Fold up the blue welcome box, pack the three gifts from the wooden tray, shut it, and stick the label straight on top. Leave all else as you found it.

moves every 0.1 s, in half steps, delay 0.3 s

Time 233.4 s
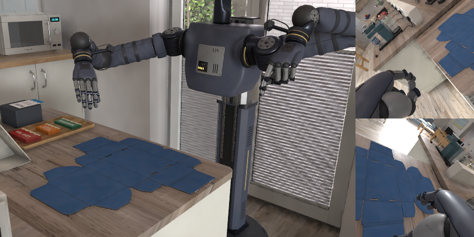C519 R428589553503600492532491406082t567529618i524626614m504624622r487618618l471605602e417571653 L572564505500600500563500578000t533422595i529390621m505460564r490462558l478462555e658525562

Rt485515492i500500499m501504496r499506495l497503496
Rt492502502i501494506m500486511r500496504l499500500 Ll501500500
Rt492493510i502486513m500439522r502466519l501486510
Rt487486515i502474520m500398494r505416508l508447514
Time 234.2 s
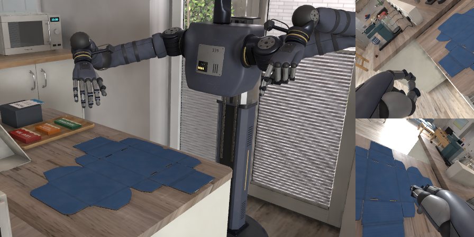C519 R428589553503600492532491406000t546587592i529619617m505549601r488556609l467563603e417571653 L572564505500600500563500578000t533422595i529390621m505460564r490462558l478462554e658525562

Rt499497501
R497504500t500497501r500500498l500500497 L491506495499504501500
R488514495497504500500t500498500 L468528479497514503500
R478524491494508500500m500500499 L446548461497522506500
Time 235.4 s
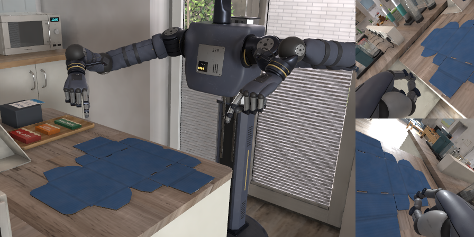C519 R420600549503599484522484404000t533578594i529610621m505540564r490537559l478537555e418577656 L547584488490599497586510550000t533422595i529390621m505460564r490462558l478462554e645549533

R484530491496506499500 L429554454495528509500
R484532491496504499500 L429554454493528507500
R485536492497502500500 L433554455495526506500
R488538492 L443558459496522507500
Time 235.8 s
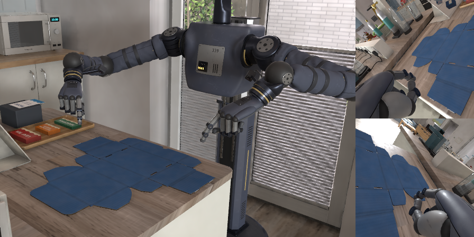C519 R416606547503598481516480403000t533578594i529610621m505540564r490537559l478537555e419580656 L531597478484599497594516531000t533422595i529390621m505460564r490462558l478462554e630568522

R494538495 L456574468497514506500e449540491
R496532496 L472578480
R499518499 L488546489
L497512497
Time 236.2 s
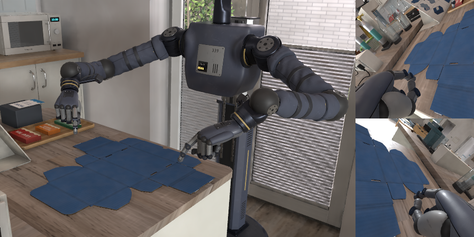C519 R413614545503598479515479403000t533578594i529610621m505540564r490537559l478537555e420583655 L518610469479598498597521515000t533422595i529390621m505460564r490462558l478462554e615580518

L501498501497500500500
L501498501
hold
R500506500 L499506499
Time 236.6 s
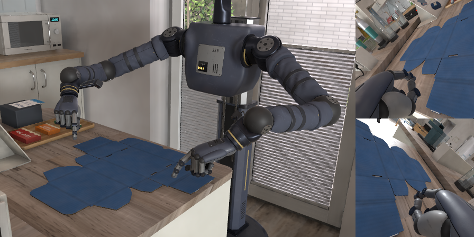C519 R413617545503598479515479403000t533578594i529610621m505540564r490537559l478537555e421584655 L517616468479598497597521514000t533422595i529390621m505460564r490462558l478462554e613582518

R497526503 L497526503
R496544507 L495544506
R497546506 L495546506
R497540503 L496538502
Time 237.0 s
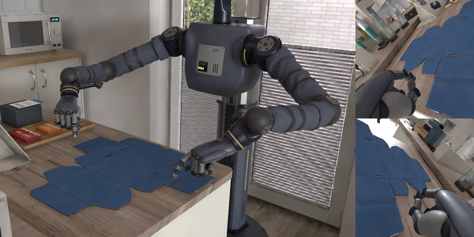C519 R412619545503598479515479403000t533578594i529610621m505540564r490537559l478537555e421585655 L516619468479598497597521514000t533422595i529390621m505460564r490462558l478462554e612583518

R499532501 L500532500
R500524500 L500526500
R500512500 L499514501
hold
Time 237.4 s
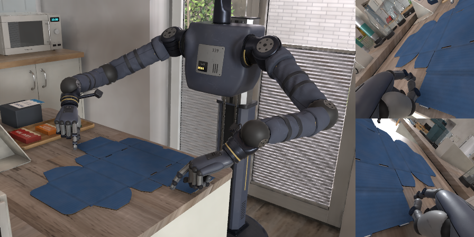C519 R412628546503598479515479403000t533578594i529610621m505540564r490537559l478537555e423588656 L516628468479598497597521514000t533422595i529390621m505460564r490462558l478462554e611587519

hold
R500504500 L500504500i500502501
R503504503i500498501 L502504504
R508502512 L509502514
R515500525503498500500 L518500525500502497500
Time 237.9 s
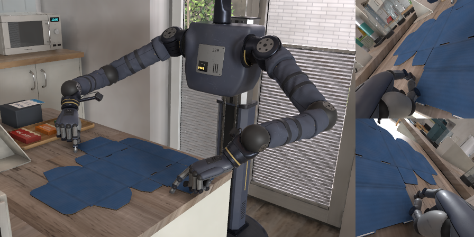C519 R412629546503598479515479403000t533578594i529611621m505540564r490537559l478537555e423589656 L516629468479598496597522515000t533422595i529389621m505460564r490462558l478462554e611587520

R526498537504494501500i500496502 L529498537500506494500i501503501
R532496545509490502500 L537498545502510491500i501504501
R533496547509488502500i500496501e492480536 L542496546501512490500
R533498547510488501500 L540496545501512490500
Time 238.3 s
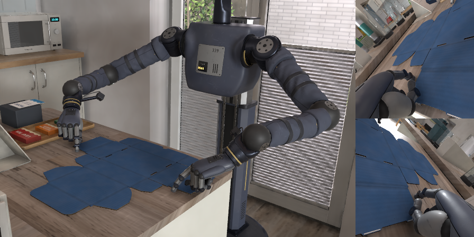C519 R414629550503598479515479403000t533578594i529612621m505540564r490537559l478537555e423588661 L518629472479598496597521514000t533422595i528388621m505460564r490462558l478462554e617586521

R530496547510488501500i501497501 L539498546501512490500i500503501
R533498547510488501500i501497501 L539498546501512490500
R532498545509488502500i501496501 L537498545501512490500i500503502
R530498541509488502500 L534498542502510491500e530466509
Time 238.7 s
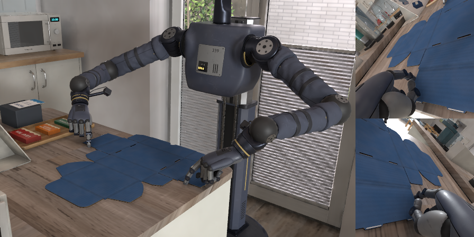C519 R421628560503599485524485404000t533578594i528610621m505540564r490537559l478537555e422585669 L527628482485599498599515506000t533422595i529390621m505460564r490462558l478462554e626581524

R524500533 L527500533503506494500
R517502523 L517502523i501503501
R508502512i500497502 L508502512501502499500i501502501
hold
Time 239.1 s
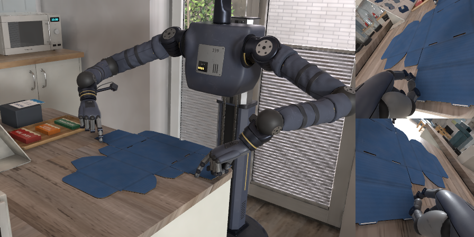C519 R428627570502600491532491406000t533578594i529609621m505540564r490537559l478537555e422582676 L534627491491600500600509498000t533422595i529390622m505460564r490462558l478462554e632574526

Li501503501
Ri501497501 Li500504501
R500496497i501498500 L496496499
R504472490 L484476496i500503500
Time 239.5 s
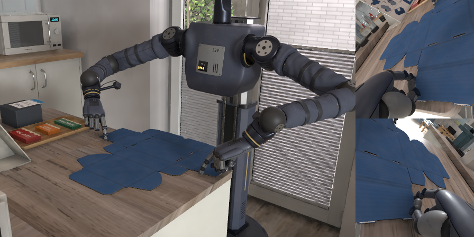C519 R429627572502600491532491406000t533578594i529609622m505540564r490537559l478537555e422581677 L536627493491600501600509498000t533422595i529390622m505460564r490462558l478462554e634573527

R516452485501498501500 L471460493501504499500
R548458489499492507500i500502499 L461464489508514494500i500498499
R578476495496486513500i499503499 L456480489517524491500i500497499
R596488498496482516500 L450488492518528489500
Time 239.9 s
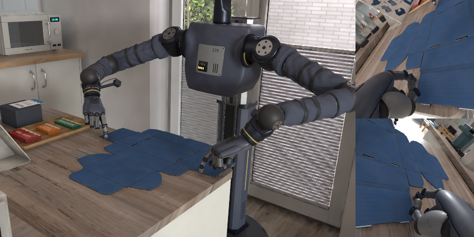C519 R431621571502600492532491406000t533578594i530607622m505540564r490537559l478537555e421580675 L533622493491600501600509496000t533422595i529393622m505460564r490462558l478462554e631574525

R603492500496482516500 L446492494518530489500
R605494501496484516500 L445494495518530489500
R603494502498484514500 L445494495518528489500
R605492501498482514500 L443494497518528489500
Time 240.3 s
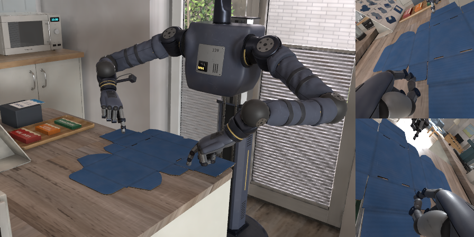C519 R450618570492599489544493411000t533578594i529610621m505540564r490537559l478537555e421582672 L523619491500599515597503477000t533422595i529391621m505460564r490462558l478462554e612582517

R605492501495482514500 L442496498518528489500
R605492501495482514500 L442498498518528489500
R602492501498482514500 L445500498517528491500
R593494499498484514500 L452504497515526492500
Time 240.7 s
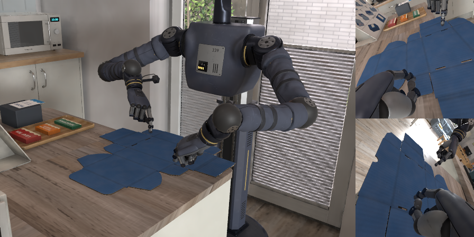C519 R472616570483597484556497417000t533578594i529610621m505540564r490537559l478537555e423588661 L511618491512595528590501457000t533422595i529391621m505460564r490462558l478462554e587582512

R586494500498486511500 L460510496514522491500
R589492500498486511500 L472514498510516492500
R599492501498484514500 L482518502
R595502500494484516500 L492526503
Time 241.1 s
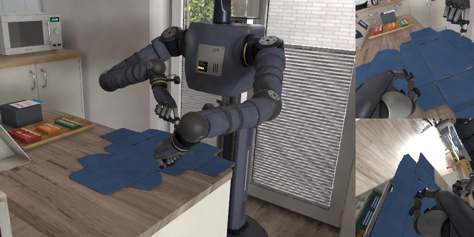C519 R493615570475595480565501424000t533578594i529610621m505540564r490537559l478537555e428594643 L501619491525590536580502440000t533422595i529391621m505460564r490462558l478462554e560575513

R579516499491486519500 L500534500
R554538498487488520500 L500538500
R527556497481490521500e520520496 L497538500
R510562495480492519500e506518514 L496528502500500500500
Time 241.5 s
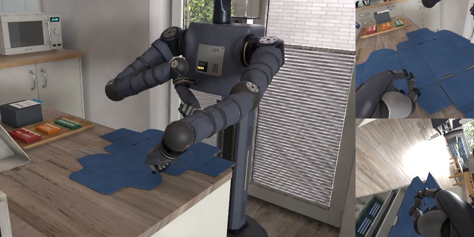C519 R512615570466590473573507432000t533578594i529610621m505540564r490537559l478537555e440599623 L499624491527589537578502438000t533422595i529391621m505460564r490462558l478462554e551573516

R501556490480494517500 Li497501501
R491542481484496515500 Li497502501
R482524473488498510500 Li496502502
R482496475492498506500 Li495503502
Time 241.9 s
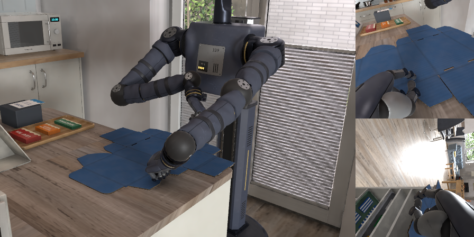C519 R515627568455579458576508435000t533578594i529610621m505540564r490537559l478537555e443603624 L498628492525589538579504438000t533422595i533387619m505460564r490462558l478462554e544571518

R487464485 Li495505502
R491432489 Li494507503
R490410488 Li493507503
R485400481e494450451 L500514497
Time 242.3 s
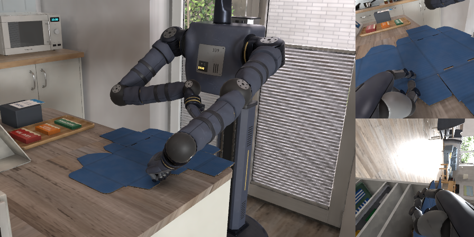C519 R512626563452573452576508436000t533578594i529610621m505540564r490537559l478537555e442602624 L498628492525589538578505438000t533422595i533386619m505460564r490462558l478462554e544571518

R476398473e488442454 Li493508503
R466402463e484440464 Li492509504
R458406457e480440474
R458428457497508492500i498499501e483460492 Li491510504
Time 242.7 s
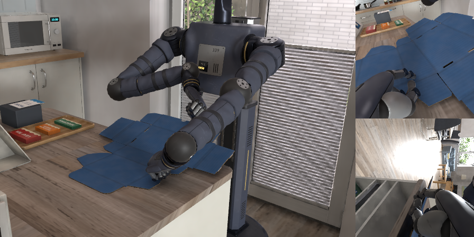C519 R509606560452573452576508436000t533578594i530610621m505540564r490537559l478537555e440592615 L498628492525589539578505438000t533422595i532386619m505460564r490462558l478462554e544571518

R463458463491516481500 Li491511504
R467478468486520474500
R469486466484522470500 Li490513505
R465490458486522471500 Li491513505
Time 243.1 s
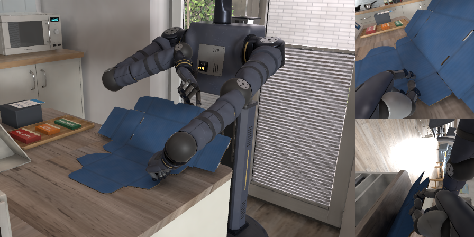C519 R502591551454575452573501432000t533578594i529611621m505540564r490537559l478537555e436584614 L498627492524589539578506438000t533422595i531386620m505460564r490462558l478462554e544571518

R461496448492524473500 Li491513504
R452504434496524475500i496500500 Li491514504
R441518422503522476500 Li492514504
R432542414508518483500i493502499 Li493514504
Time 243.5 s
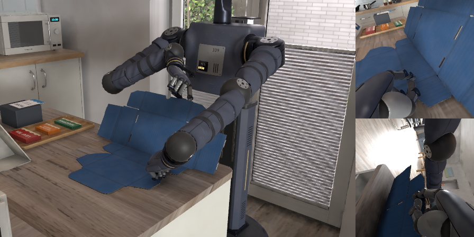C519 R496587543463580452560480422000t533578594i532608622m506540564r490537559l478537555e436589619 L498627492524589538578506438000t533422595i529387621m505460564r490462558l478462554e544571519

R431566413i495503499
R447564430508508491500 Li494515504
R468552455516514482500i501501500r500501499
R483534468519514476500i502500500
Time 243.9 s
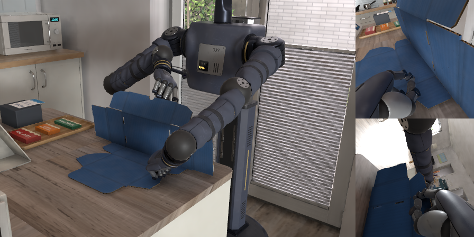C519 R484591527468584457548475416000t533578594i527609622m505540564r490537559l478537555e437591619 L498627492524589538578506438000t533422595i529388621m505460564r490462558l478462554e544571519

R486530474516514479500 Li492515504
R483532471511510485500 Li493516504
R479532470505504494500
R483526477
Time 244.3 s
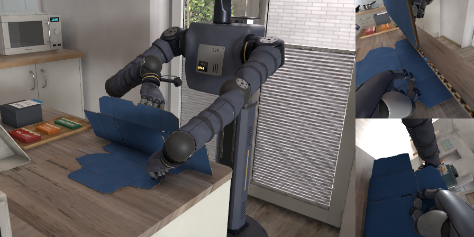C519 R480600521477593470536479409000t533578594i529610621m505540564r490538558l478537555e439593617 L498627492524589539578506438000t533422595i529389621m505460564r490462558l478462554e544571519

R492514488 Li493517505
hold
Ri499498500
hold
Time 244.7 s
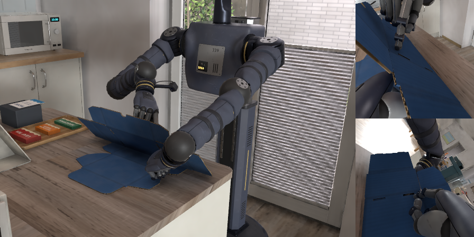C519 R477605517480594472534480408000t533578594i529611621m505540564r490538558l478537555e441593616 L498627492524589539578506438000t533422595i529389621m505460564r490462558l478462554e544571519

Li493518505
Ri499498501
R497504494
Li492519505
R497504494
Ri500499501
R498504496
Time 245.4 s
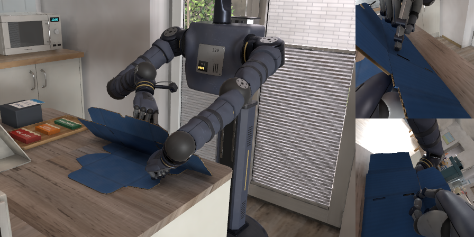C519 R476605516479594472534480408000t533578594i529609621m505540564r490538558l478537555e441593616 L498627492524589539578506438000t533422595i529389621m505460564r490462558l478462554e544571519

R503500500i500500501
R518478522i499500500 Li493519504
R535456545i500501500
R538454551497494506500i499500500 Li492520504
R533464547496488513500i500501499
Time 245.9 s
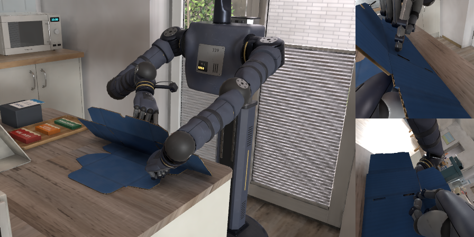C519 R478603518479594472534480408000t533578594i529609622m505540564r490538558l478537555e440593616 L498627492524589539578506438000t533422595i529389621m505460564r490462558l478462554e544571519

R529476540495482517500 Li493519505
R524482536492478520500e481484512
R523486534491476522500
R524484536492476520500l501501499 L504518493
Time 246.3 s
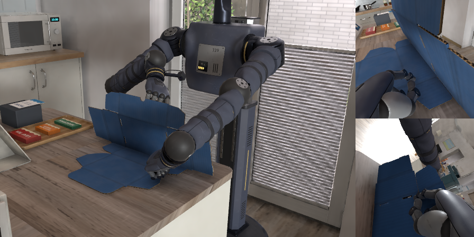C519 R485595529475591467543480412000t533578594i528609622m505540564r490538558l478537555e438591618 L497627493524589539578506438000t533422595i529390621m505460564r490462558l478462554e544571519

R532478542503482508500 L503504497
R539474549514488497500 L504490504
R543472550518492492500 L509480511493496496500
R542472552517492494500r500499500 L510474522490494502500i496510502
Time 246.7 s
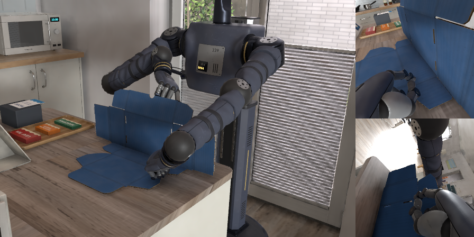C519 R491590538470586458559483421000t533578594i529610621m505540564r490538558l478538554e434588620 L497626493525589538578505438000t533422595i527393622m505460564r490462558l478462554e547573517

R541474553517492494500l500500501 L509468532489494506500i501498500e588528483
R541488556517492496500 L506464544486492512500i505486497
R542510555517490499500 L507464555484490515500i507484496
R543536550516488504500 L508462559482488519500
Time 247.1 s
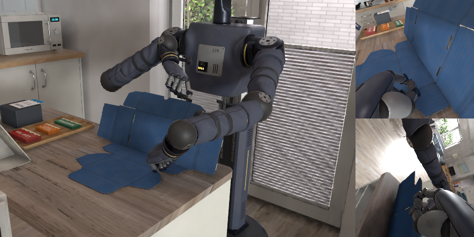C519 R500585550476591467563489423000t533578594i529610621m505540564r490538558l478538554e435584615 L499621497522592533580502440000t533422595i522407626m505460564r490462558l478462554e565580513

R542558546512486508500 L510460560482488519500i502495498
R542570543512486511500 L511468559482490519500i501498499
R539574541510486512500 L513482557482492519500
R531580534503488514500 L516498550482494516500
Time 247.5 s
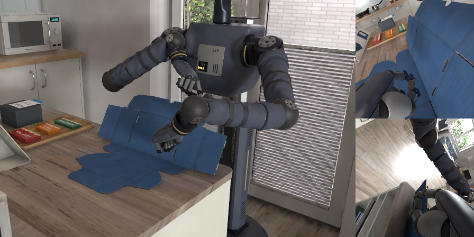C519 R509591561476594475570499429000t533578594i529610621m505540564r490537558l478538555e438586613 L500613509508597521584505446000t533422595i528391622m505460564r490462558l478462554e584585513

R524588524494490516500 L520512543484498515500
R515594513485492519500 L520524534486500512500
R506600508480494519500 L517534529
R502576504482496514500 L511540521496506499500
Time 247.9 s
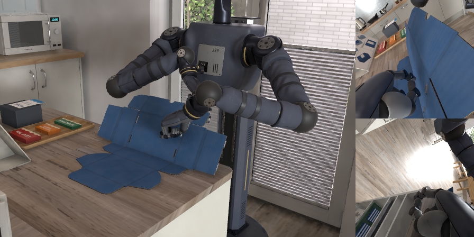C519 R516609568468591475576508435000t533578594i529610621m505540564r490537558l478538555e441593615 L503612519495600508585508449000t533422595i529390621m505460564r490462558l478462554e598587516

R500534503 L505544510494512492500
L497542500495512490500
R500500500500500500500 L494538497495510490500
L494534497497506494500
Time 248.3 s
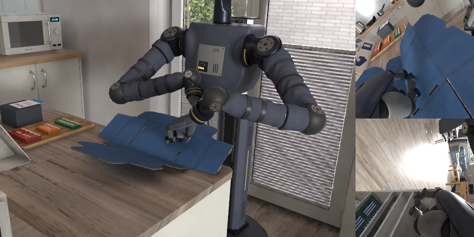C519 R516624569460584464577509436000t533578594i529610621m505540564r490537558l478538555e442600621 L505620523495600502583505445000t533422595i529390621m505460564r490462558l478462554e601590518

L499532499e499504501
L501534501
L500532503497500494500i498502501
L497530503i498504502
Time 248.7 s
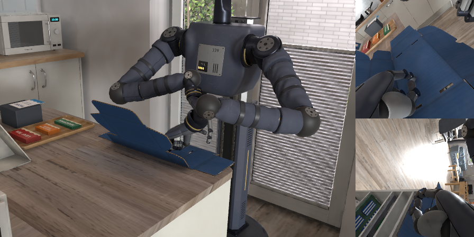C519 R517623569460584464577509436000t533578594i529610621m505540564r490537558l478538555e442600621 L504625523498600502581503441000t533422595i530388620m505460564r490462558l478462554e599591518

hold
L497526503492500490500
Li498506503
Li497507503
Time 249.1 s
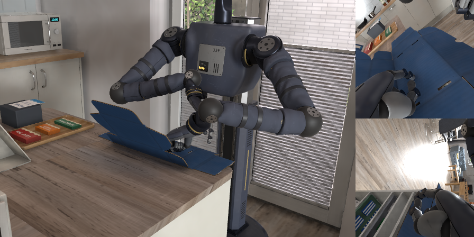C519 R517624569460584464577509436000t533578594i529610621m505540564r490537558l478538555e442600621 L504626523495600503580506441000t533422595i530386620m505460564r490462558l478462554e600592518

R493498499 Li497508503
R494498500 L500526503
Li497509503
hold
Li497509504
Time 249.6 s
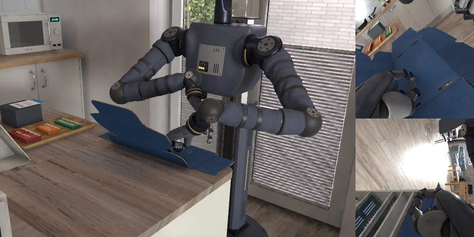C519 R517623569460584464577509436000t533578594i529610621m505540564r490537558l478538555e442600621 L504626523495600504580506440000t533422595i530387620m505460564r490462558l478462554e600592518

R497508497499500501500
R494538500493498505500 Li497510504
R490564502489498506500
R486568498488498508500 Li497511504
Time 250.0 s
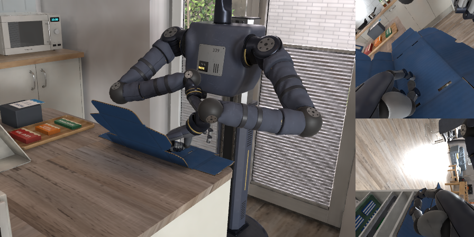C519 R517624569459584463576509436000t533578594i529610621m505540564r490537558l478538555e442600621 L504626523495600504580506440000t533422595i529387620m505460564r490462558l478462554e600592518

R483556489488500510500 Li497511504
R478538477489500509500e492500515 Li497512504
R476514470492498506500e487488502
R481484477494500503500e488484492
